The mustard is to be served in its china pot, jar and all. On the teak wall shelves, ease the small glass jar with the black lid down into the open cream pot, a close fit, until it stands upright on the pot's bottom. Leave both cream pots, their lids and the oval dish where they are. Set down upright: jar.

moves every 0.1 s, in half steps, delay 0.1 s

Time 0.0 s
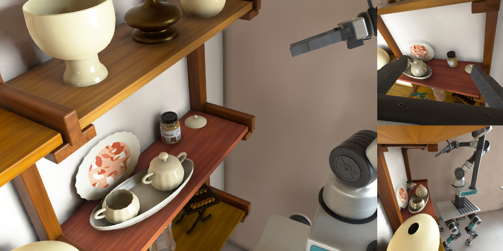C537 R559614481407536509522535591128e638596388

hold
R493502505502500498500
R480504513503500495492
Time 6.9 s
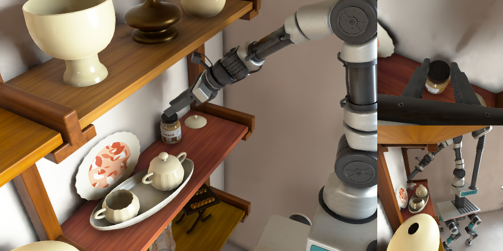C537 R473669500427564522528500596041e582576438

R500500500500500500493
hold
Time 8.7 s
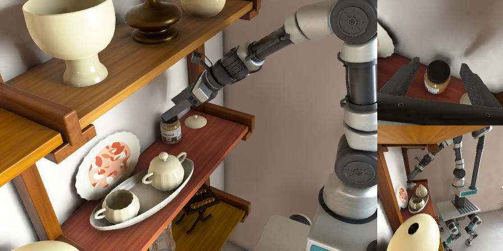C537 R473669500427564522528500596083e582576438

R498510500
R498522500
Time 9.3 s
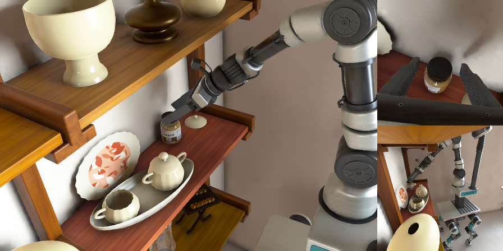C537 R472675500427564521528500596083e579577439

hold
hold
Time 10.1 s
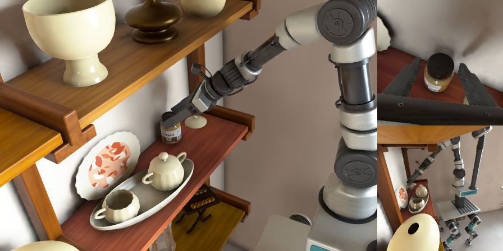C537 R472678500426564521527500596069e576577441

R500500500500500500493
hold
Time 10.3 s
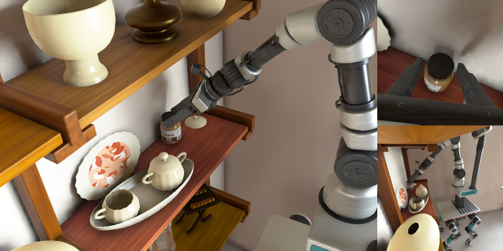C537 R472678500426564521527500596062e576577441

R500500500500500500493
hold
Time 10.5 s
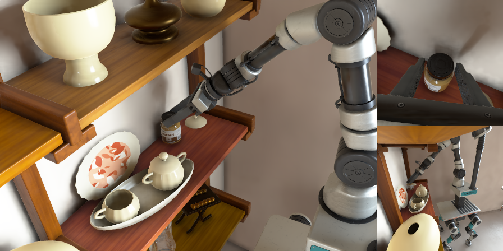C537 R472678500426564521527500596062e576577441

R500500500500500500493
hold
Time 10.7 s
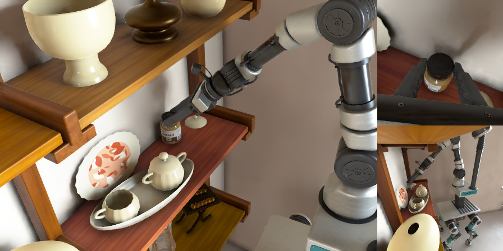C537 R472678500426564521527500596054e576577441

R500500500500500500493
R500500500500500500504
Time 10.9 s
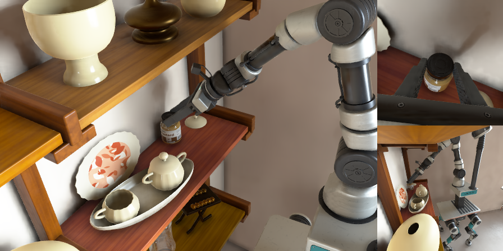C537 R472678500426564521527500596054e576577441

hold
hold
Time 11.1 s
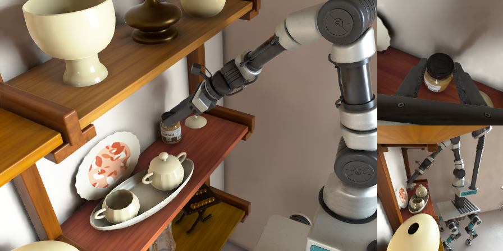C537 R472678500426564521527500596054e576577441

hold
hold
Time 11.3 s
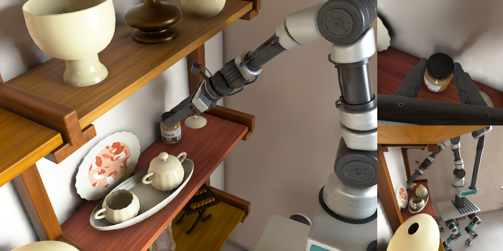C537 R472678500426564521527500596054e576577441

R500490500
R500480500
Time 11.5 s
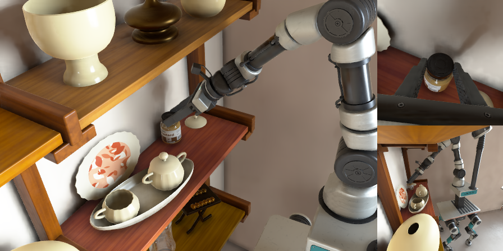C537 R472678500426564521527500596054e576577441

R502464500
R502452500
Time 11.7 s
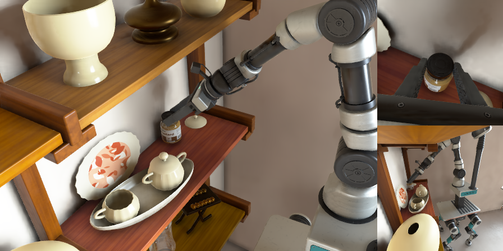C537 R472677500427565521527500596054e577577440

R506452499
R506460499
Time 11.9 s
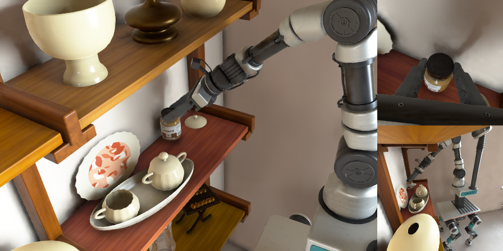C537 R472674500427565521527500596054e579577439

R506474499
hold
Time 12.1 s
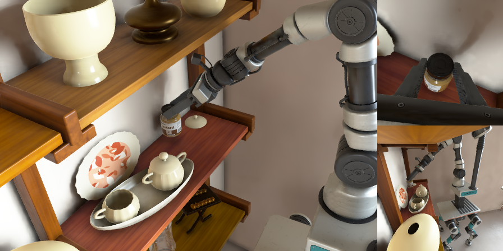C537 R473670500427565521527500596054e581576438

hold
R500496500500500502500
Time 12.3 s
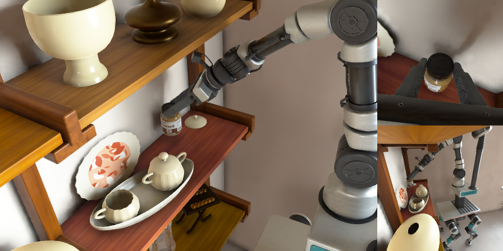C537 R473669500427565521527500596054e582576438

hold
hold
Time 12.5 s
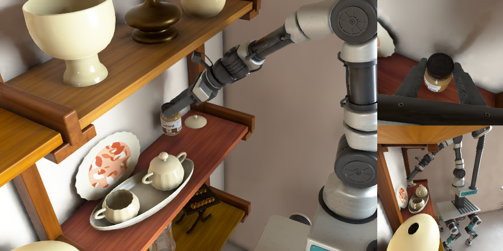C537 R473669500426564521527500596054e582576438

hold
hold
